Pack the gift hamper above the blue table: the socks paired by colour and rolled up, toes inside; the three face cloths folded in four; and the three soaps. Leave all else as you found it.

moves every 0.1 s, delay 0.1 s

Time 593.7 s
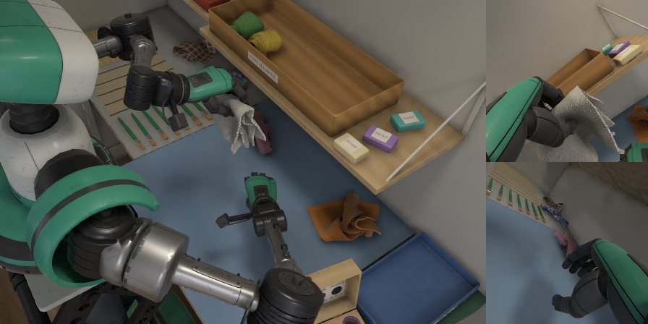C549 R510744432495591541490459591044t515517624i521576626m504577626r487577622l473579610e518665320 L500660427544586525425550457008t514462623i522439626m504439626r488445622l473444609e438654484

L518461499504498493500e502458495
L519465501504498493500e498458494
L521471502504498493500e499468493
L523479503504498493500
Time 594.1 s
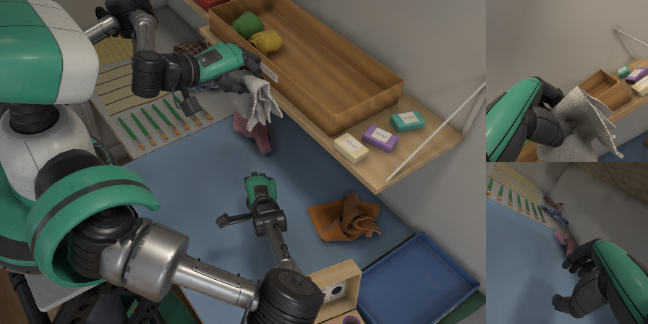C549 R510744432495591541490459591044t515517624i521576626m504577626r487577622l473579610e518665319 L508643427551580532432560458008t514461622i522439626m504439626r488445622l473444609e440636481

L526484505503498494500
L530488508503499495500
L534491512503500495500
L537492515503500495500e502500498
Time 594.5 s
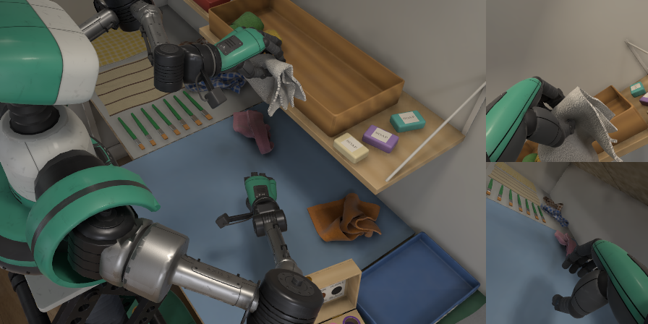C549 R510744432495591541490459591044t515517624i521576626m504577626r487577622l473579610e518665319 L519635429556574537438567459007t514461622i522439626m504439626r488445622l473444609e441631478

L538494517502500495500e503499496
L538495518502500496500e503499496
L537499518502500496500
L535501517502500496500
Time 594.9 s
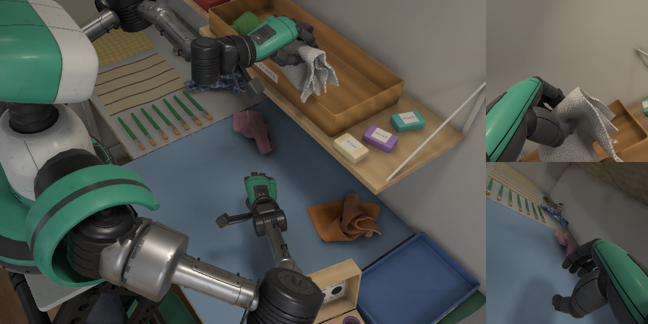C549 R510744432495591541490459591044t515517624i521576626m504577626r487577622l473579610e518665319 L537632437560569540443573462007t514461622i522439626m504439626r488445622l473444609e443631476

L534505517
L533509518501500498500
L532514519501500498500
L530517518501500498500
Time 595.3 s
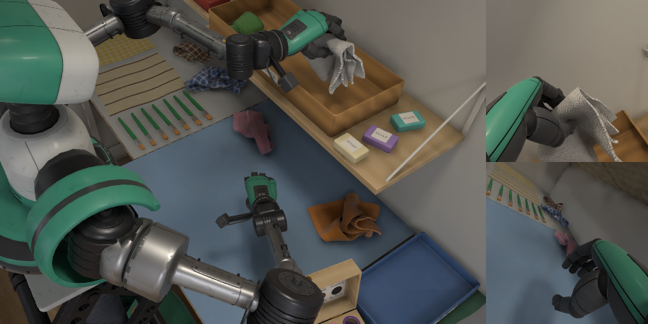C549 R510744432495591541490459591044t515517624i521576626m504577626r487577622l473579610e518665319 L551635445562566542445575463007t514461622i522439626m504439626r488445622l473444609e446635474

L524516515501500498500
L517513511
L509507506
hold
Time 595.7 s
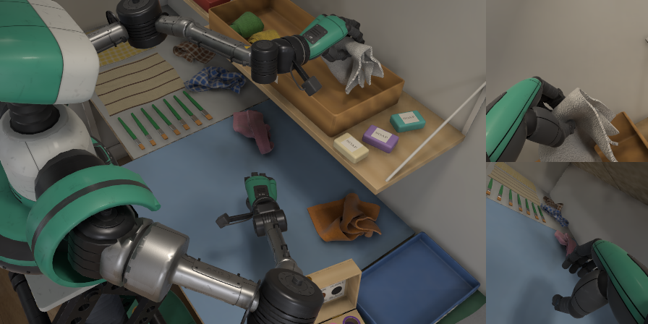C549 R510744432495591541490459591044t515517624i521576626m504577626r487577622l473579610e518665319 L561641451563565543447576463007t514461622i522439626m504439626r488445622l473444609e448639472

hold
hold
hold
hold
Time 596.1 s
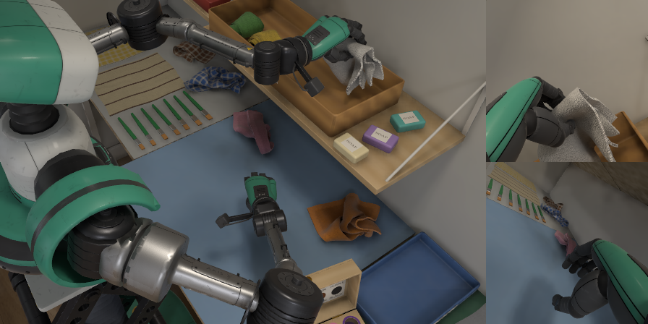C549 R510744432495591541490459591044t515517624i521576626m504577626r487577622l473579610e518665319 L561641451564564543447576464007t514461622i522439626m504439626r488445622l473444609e448639472

hold
hold
hold
hold
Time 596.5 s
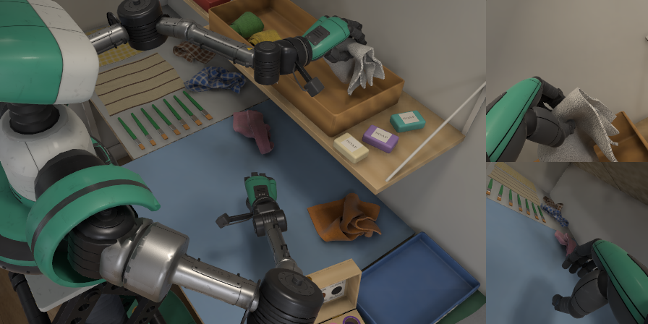C549 R510744432495591541490459591044t515517624i521576626m504577626r487577622l473579610e518665319 L561641451564564543447576464007t514461622i522439626m504439626r488445622l473444609e448639472

hold
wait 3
L495499503498500503500
L491499506496500506500
L485498509494500509500
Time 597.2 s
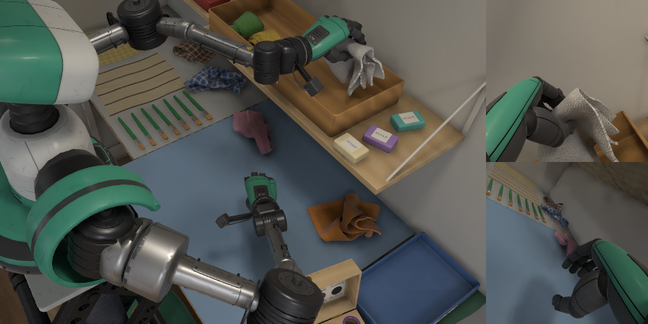C549 R510744432495591541490459591044t515517624i521576626m504577626r487577622l473579610e518665319 L560641452562566542446575463007t514461622i522439626m504439626r488445622l473444609e447639473

L481498512492500512500
L479498513491500514500
L480499513491500514500
L480500513491500514500
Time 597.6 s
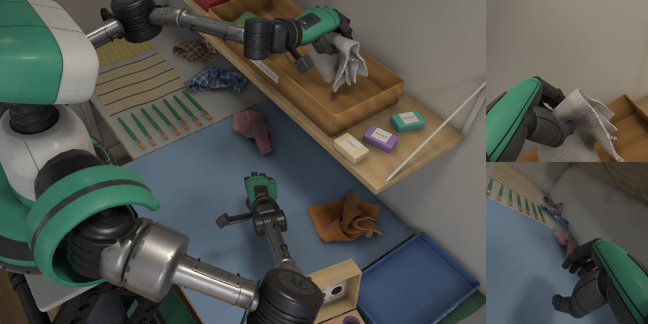C549 R510744432495591541490459591044t515517624i521576626m504577626r487577622l473579610e518665319 L551641456549581532433559455008t514462623i522440626m504439626r488445622l473444609e442637479

L480500514491499515500e490492508
L479500514491499515500t503484494
L479500515491500514500
L478502516491500514500
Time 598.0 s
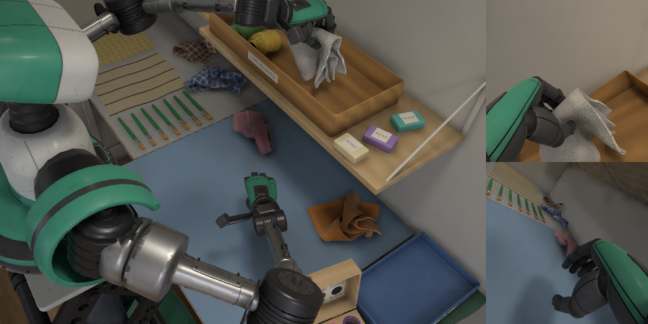C549 R510744432495591541490459591044t515517624i521576626m504577626r487577622l473579610e518665320 L543642461533592522424540449008t514462623i521440625m504439625r488445622l473444609e440635481

L477502518491500514500i499511496
L478503518491500514500
L479505517491499514500
L483507512491500514500
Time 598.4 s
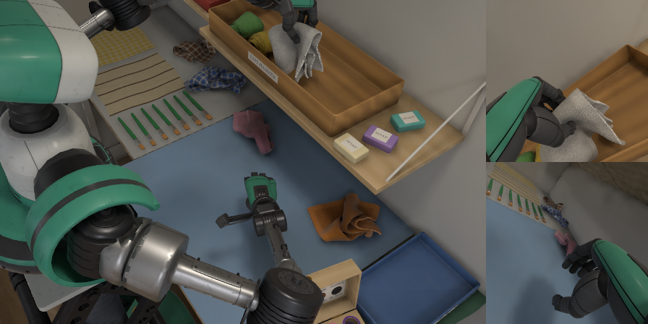C549 R510744432495591541490459591044t515517624i521576626m504577626r487577622l473579610e518665320 L533643467514599509418517445008t514463623i521441625m504440625r488446622l473444609e436635485

L487510508492500514500
L493513504493500512500
L496513501495500508500m500506498
L498508500497500505500
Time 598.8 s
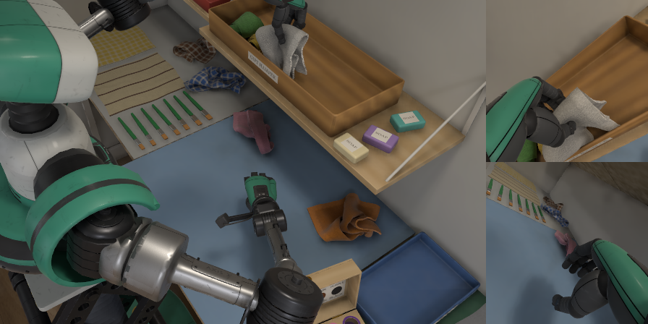C549 R510744432495591541490459591044t515517624i521576626m504577626r487577622l473579610e518665320 L526648470494600496417493445008t514463623i521441625m504440625r488446622l473444609e436636485

hold
hold
Ll500501500
hold
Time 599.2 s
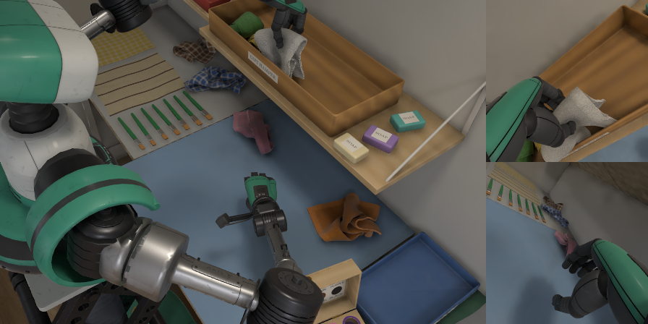C549 R510744432495591541490459591044t515517624i521576626m504577626r487577622l473579610e518665320 L526650470491599494417490445007t514463623i521441625m504440625r488446622l473445609e437636484

hold
L500500500
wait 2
L501505500
L502510500499499501500t503482494
L504513502498499502500
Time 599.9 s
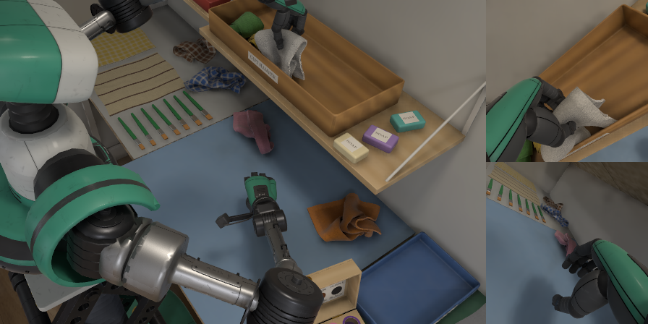C549 R510744432495591541490459591044t515517624i521576626m504577626r487577622l473579610e518665320 L526652470491599494417489445007t514463623i521441625m504440625r488446622l473445609e437637484

L507512504498499503500r500501500
L511509507i499512496
L515505510499500502500
L517503511499500502500m501506497
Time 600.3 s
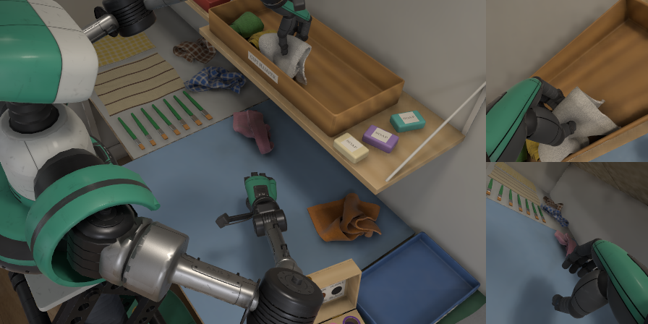C549 R510744432495591541490459591044t515517624i521576626m504577626r487577622l473579610e518665320 L530656473488599492418485444007t514463624i521441625m504440625r488446622l473445609e439638483

L518503512r500501500l500501500
L517504512
L515507511500500500500t503481493m500506498
L514509510
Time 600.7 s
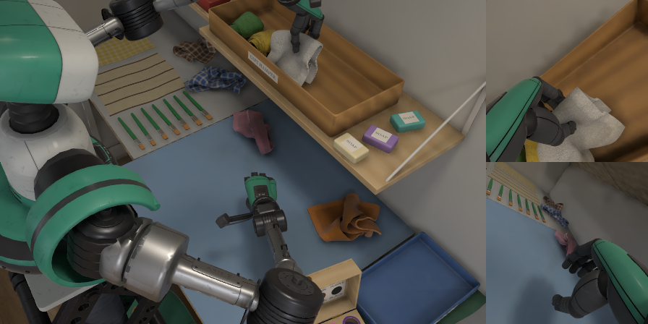C549 R510744432495591541490459591044t515517624i521576626m504577626r487577622l473579610e518665320 L538658478485598490419483445007t514463624i521441625m504440625r488447622l473446609e445636475

L514510510
L513511509
L513513508
L512514508
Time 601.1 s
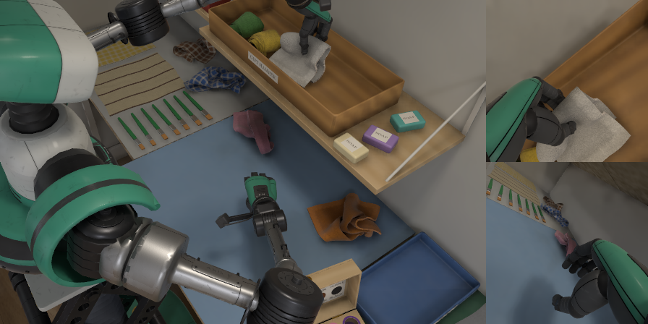C549 R510744432495591541490459591044t515517624i521576626m504577626r487577622l473579610e518665320 L543663482485598490419482445007t514463624i521441625m504440625r488447622l473446609e449637470

L511513508
L509511506
L507508504
hold
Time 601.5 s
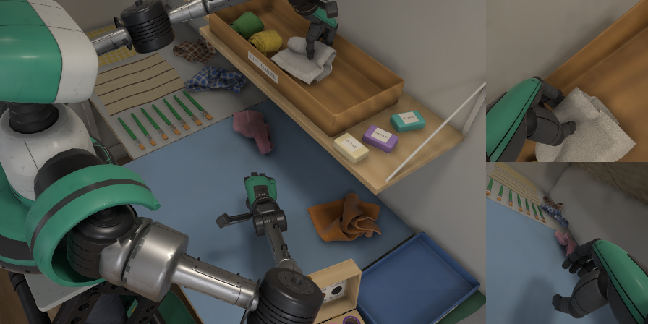C549 R510744432495591541490459591044t515517624i521576626m504577626r487577622l473579610e518665320 L547668484485598490419482445007t514463624i521441625m504440626r488447622l473446609e452636463

L501501501m500507497
hold
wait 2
Lt503483494m501506498
Re501500500 L501501501t503484495i499510497e499496500
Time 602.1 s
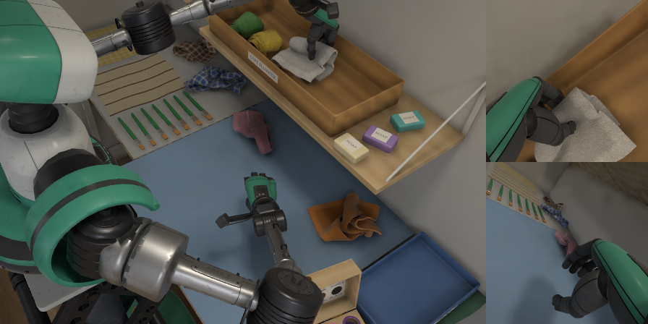C549 R510744432495591541490459591044t515517624i521576626m504577626r487577622l473579610e518665320 L547668485486599490419483445007t513463624i521441625m503441625r488447622l473446609e453636463

L501500501t503489496i499507497m501503498r500498500l500497500
L501499502t502497499i500502499m500501499r500495500l500494500
L502498500t501508500i500494499m500494499r500488500l500490500
L502497501500500499500t501504501i500499500m500499500r500493500l500494500
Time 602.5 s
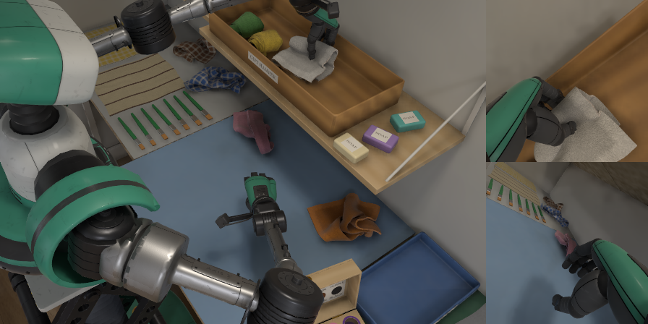C549 R510744432495591541490459591044t515517624i521576626m504577626r487577622l473579610e518665320 L548668485486598490419483445010t514464624i521440626m504439626r488443622l473441609e453635461

L501495500501500498500t501509500i500494500m500494500r500492500l500492500
L500493500t501506500i500497500m500498500r500497500l500496500
L499492501501500498500t501510500i500492500m500493500r500492500l500491500
L500490500502500498500t500502500i500498500m500498500r500498500l500497500
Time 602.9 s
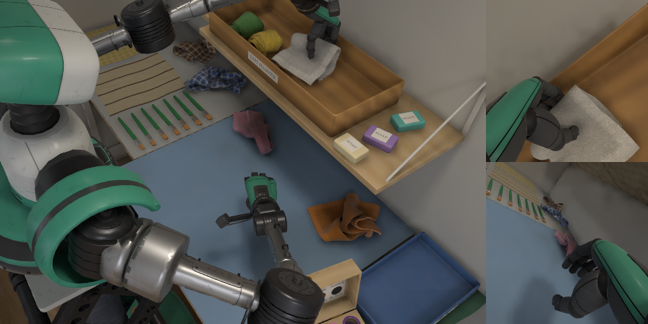C549 R510744432495591541490459591044t515517624i521576626m504577626r487577622l473579610e518665320 L548666485487599491418485444025t515474624i521434625m504434625r488434622l473432610e452634463

L500489500502500497500t500505500i500494500m500494500r500494500l500493500
L499487499502500497500t500501500i500498500m500498500r500497500l500497500e494494510
L498485499502500497500t500506500i500493500m500493500r500492500l500493500e492492510
L498482499502500497500t500502500i500498500m500498500r500498500l500498500
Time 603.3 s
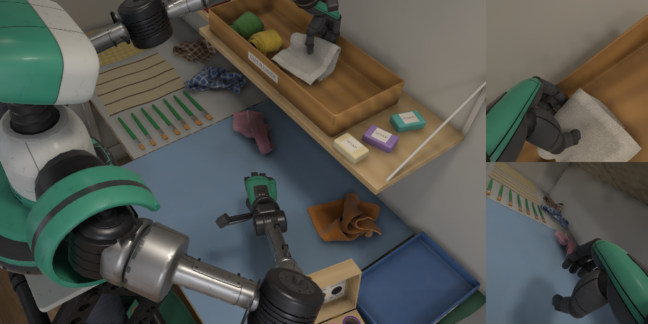C549 R510744432495591541490459591044t515517624i521576626m504577626r487577622l473579610e518665320 L548661485492599495418490444035t515478624i521428625m504429625r488428622l473426610e450632466

L498482498502500496500t500506500i500494500m500493500r500494500l500494500
L497482498503500495500t500507500i500493500m500493500r500493500l500493500
L494483496504500494500i500494500
L491482494504500493500
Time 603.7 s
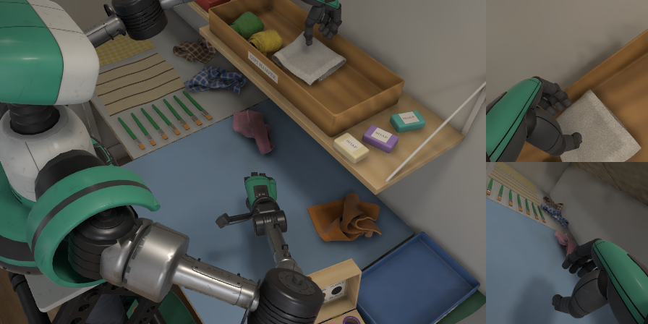C549 R510744432495591541490459591044t515517624i521576626m504577626r487577622l473579610e518665320 L548654485498600499417498444050t515485624i521420626m504420626r488420622l472417610e446630472

L487481492505500493500
L484481490505500493500
L485484490504500494500
L489489492502501495500
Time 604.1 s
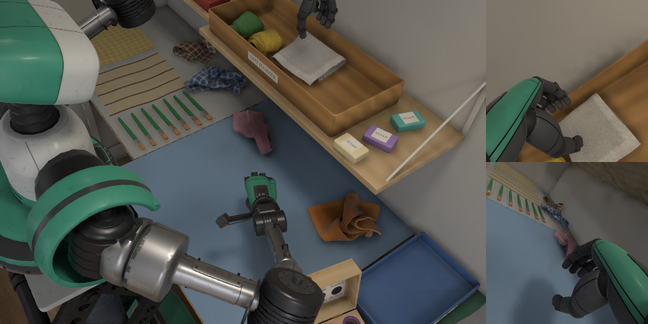C549 R510744432495591541490459591044t515517624i521576626m504577626r487577622l473579610e518665320 L543646481509599506418511444053t515487624i521419625m504419625r488418622l472416610e438628481

L494494496501501498500
hold
hold
hold
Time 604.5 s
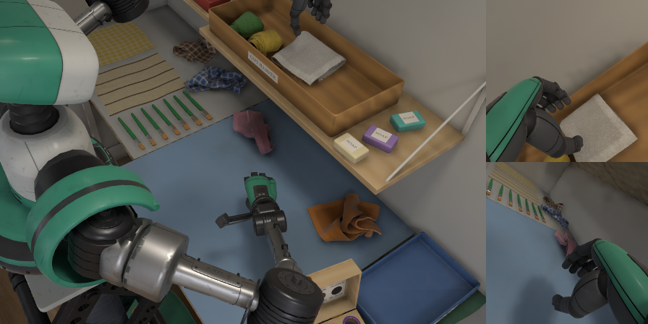C549 R510744432495591541490459591044t515517624i521576626m504577626r487577622l473579610e518665320 L540643480512599508418514445053t515487624i521419625m504419625r488418622l472416610e436628482

R504499502498502500500m500499500 L493497494501500498500r500501500
R508498504496503500500t500501500i500499500r500499500l500499500 L485494488503500495500t500499500i500501500m500501500l500501499
R513497506494505501500e501500505 L476492482505500493500
R517497508493507501500e502500508 L471492478506500491500r500502500
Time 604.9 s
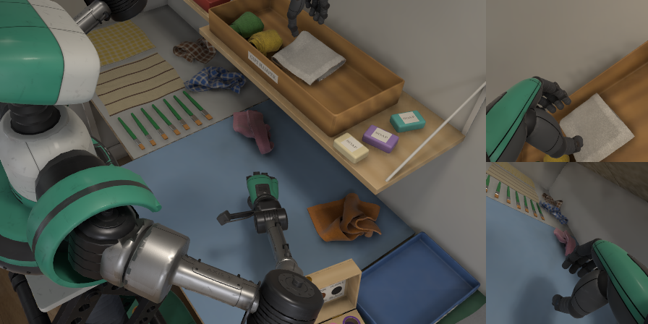C549 R512744433496593537493463592043t515518624i521576626m504576626r487577622l473579610e518666320 L537642477516598511419520445053t515487624i521419625m504419625r488419622l473417609e431628486

R518498508492508501500i500499500m500499500e502501509 L468494476506500490500t500495500i500502500m500501500l500501500
R518499508492508501500t500501500r500499500e502503509 L468497474506500491500t500499500i500501500
R517499507493508501500l500499500 L468499473504500494500t500496500i500503500m500502500e484497509
R517500506494508501500i500499500m500499500 L468502472502500497500t500499500i500501500m500501500r500501500l500501500e487495506
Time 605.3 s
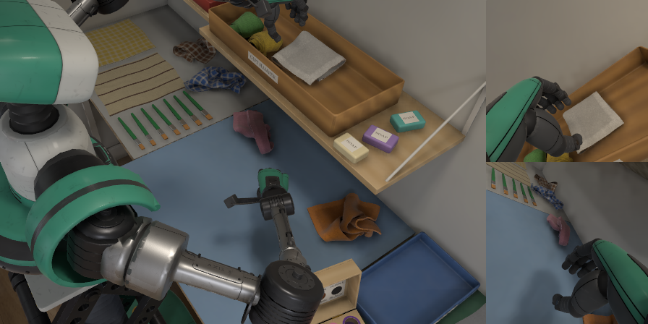C549 R519744436498596527505473596042t515519624i521575626m504575626r487576622l473578610e519666324 L524639467530593520423536447049t515484624i521421626m504420626r488420622l473418609e423628492

R517500506495508500500 L467503471501501499500t500501500m500501500e490495504
R516501506496509500500i500499500r500499500 L466505470501501500500t500501500l500501500e493495502
R515503506496509500500t500501500l500499500 L468507471501501500500t500501500
R515503506495509501500i500499500m500499500 L471509474i500501500m500501500r500501500l500501500
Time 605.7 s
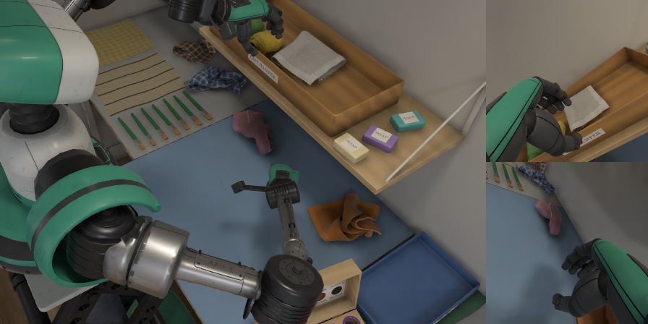C549 R526744438500598520517480597040t515519624i521574626m504574626r487575622l473577610e519669328 L511641455533592522424540449048t515484624i521422626m504421625r488421622l473419609e419626494

R515503505495509501500t500501500 L477511480
R515503505496509501500r500499500 L483513485498500502500t500499500l500501500
R514503504497509500500t500501500l500499500 L488519489497500504500
R514503504497510500500i500499500 L491527492496500507500i500501500r500501500l500501500
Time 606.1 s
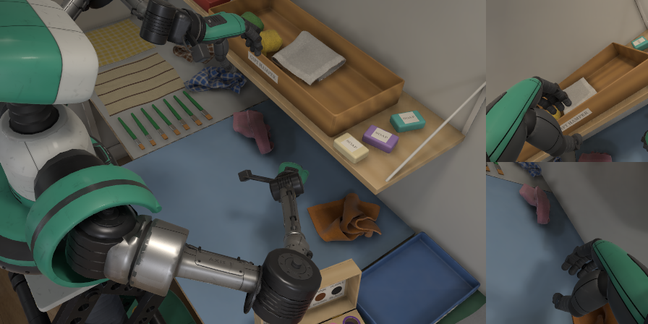C549 R533746440500599513530487595039t515520624i521573626m504573626r487574622l473577610e519670332 L502646447532592521423539449047t515484624i521423626m504422625r488422622l473420609e419627494

R514503504497510500500t500501500 L492535494495500508500m500501500e501510503
R514504504497510500500m500499500r500499500 L493540495495500508500
R514504503498510500500t500501500l500499500 L494544497495500508500
R513504502498510501500i500499500 L495545498495500507500i500501500r500501500l500501500
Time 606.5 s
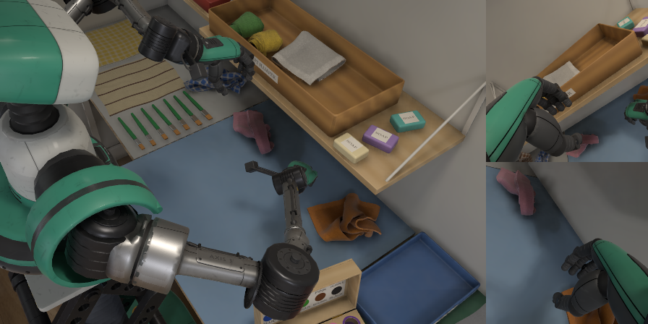C549 R538748441501600509544491590037t515521624i521572626m504573626r487573622l473576610e519673336 L498661444522596515420527447045t515483624i521423626m504423625r488423622l473421609e420633495

R512504502498511501500 L496543499495501507500t500499500m500501500
R513504502498511500500t500501500m500499500 L497540501496501506500
R513504502498511500500l499499500 L497539503497502506500e495516505
R513505501498511500500i500499500r500499500 L496538504497502505500i500501500e493514505
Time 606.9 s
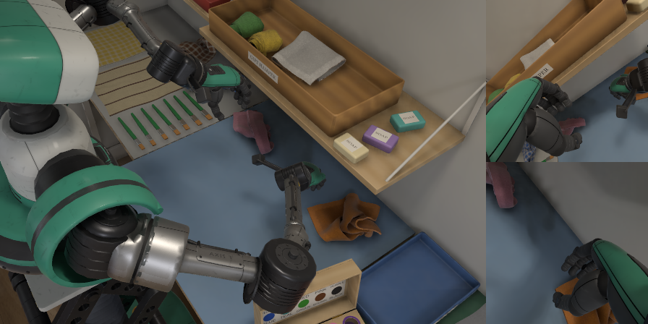C549 R544750442501600506557494582035t515521624i521571626m504572626r487573622l473575610e518675339 L496680444513599508417515446044t515483624i521424626m504424625r488423622l473421609e420641497

R512505501499511501500i500500499 L495537506497502505500t500499500
R511505500499511500500t500501500i500499500l500499500 L494538507497503505500
R511505500498511500500 L493538508497503505500
R511506500498511500500i500501500r500499500 L493537508497502505500r500501500l500501500
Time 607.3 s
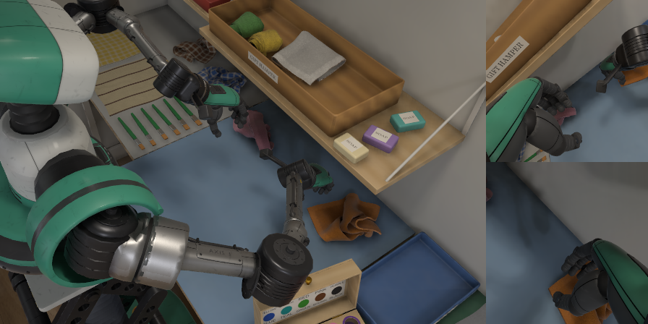C549 R549752442501600504570497572034t515522624i521571625m504571626r487572622l472574610e517677343 L494696446505600504414507449043t515482624i521425626m504424625r488423622l473421609e415649499

R511506499499512500500i500499500m500499500 L492536509497502504500m500501500e486514505
R510506498499512500500t500501500l500499500 L492535509498503503500e486510505
R510506497499512500500i500499500 L491535510499504502500
R509506497499513500500r500499500 L490536511499505501500t500499500
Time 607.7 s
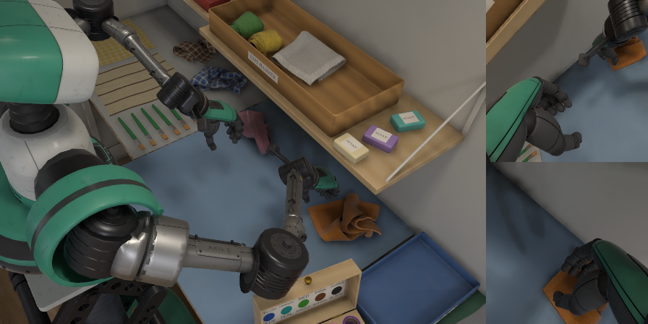C549 R553755442501600501581499559033t515523625i521570625m504571625r487571622l472573610e516679347 L491711450500600500412500453042t515482624i521425626m504425625r488424622l472422609e410654501

R510506497500513500500e498501509 L489534513500505499500
R509506497500513500500t500501500 L488534514500505499500
R509506496499513500500m500499500 L487533515500505500500
R508507496499512500500 L487532515500504500500
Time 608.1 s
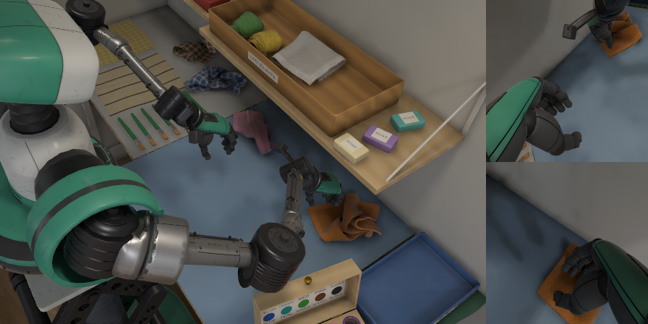C549 R557758440500600501591499542032t515523625i521570625m504570625r487570622l472573610e515680351 L486726456500600500409500459041t515481624i521425626m504425625r488424622l472422609e401660503

R508506496499510500500 L490526513500503500500
R505504497500507500500 L492519509500503500500
R502502498500504500500 L496509505
hold
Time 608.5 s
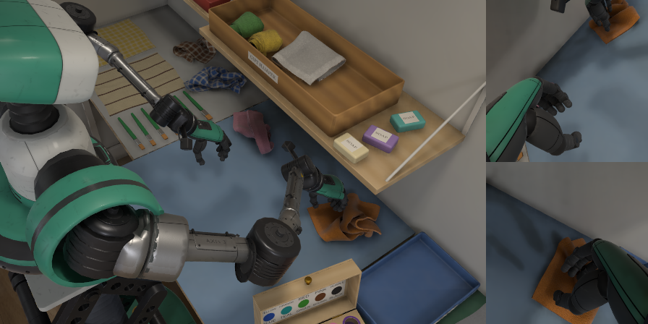C549 R560760439500600500595500530031t516524625i521570625m504570625r487570622l472573610e514681354 L482736460500600500407500463041t515481624i521425626m504425625r488424622l472422609e396662503

L500500500
hold
R500500500
R500502500
R500504500
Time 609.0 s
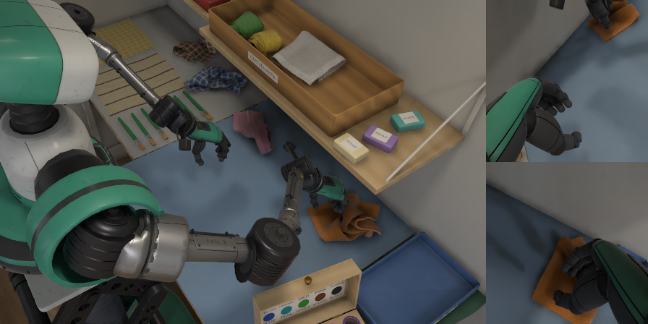C549 R560760438500600500596500529031t516524625i521570625m504570625r487570622l472573610e514682354 L482737461500600500407500464041t515481624i521425626m504425625r488424622l472422609e395662503

R500507500
R500509500
R500510501
R500510501
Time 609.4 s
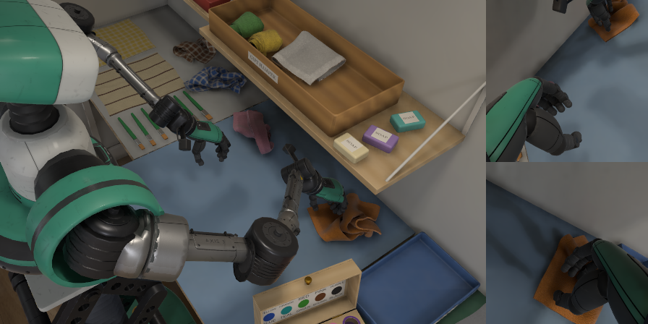C549 R560764439500600500596500530031t516524625i521570625m504570625r487570622l472573610e512683355 L482737461500600500407500464041t515481624i521425626m504425625r488424622l472422609e395662503

R499508500
R499506500
R500503500
hold
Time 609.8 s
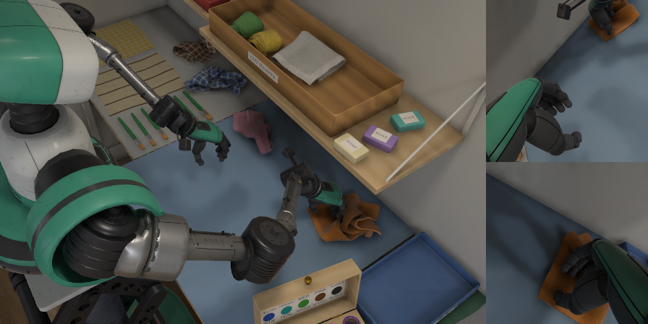C549 R560767439500600500596500530031t516524625i521570625m504570625r487570622l472573610e511685356 L482737461500600500407500464041t515481624i521425626m504425625r488424622l472422609e395662503

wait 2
R500500500
R500501500
hold
R500501500
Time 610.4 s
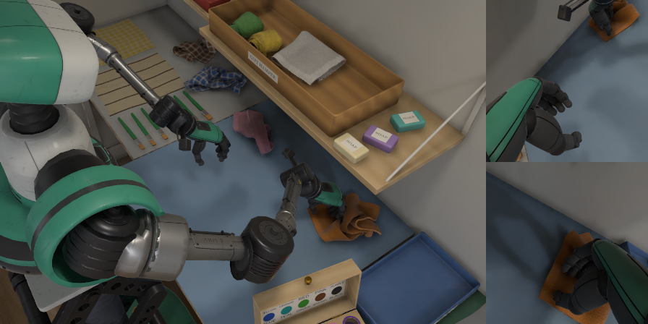C549 R560767439500600500596500529031t516524625i521570625m504570625r487570622l472573610e511685357 L482737461500600500407500464041t515481624i521425626m504425625r488424622l472422609e395662503

R498501500
R494502499
R488502499500499500500
R483502498t499500500
